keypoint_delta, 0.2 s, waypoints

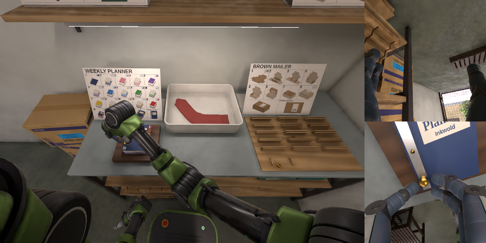R -277 609 344, 1 100 0, 97 -1 -26, 18, tips 0 -18 145, 12 18 146, -12 15 146. L -349 1062 88, -48 87 14, -52 -16 -84, 126, tips 0 75 145, 12 -74 147, -12 -74 147. Base. Head 6 53. Camera 1522, 0 80 61, 100 0 0

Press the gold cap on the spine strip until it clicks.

R519496496488500504510500498t500495500i500505500m500508500 L500500500 B500500500 E500500
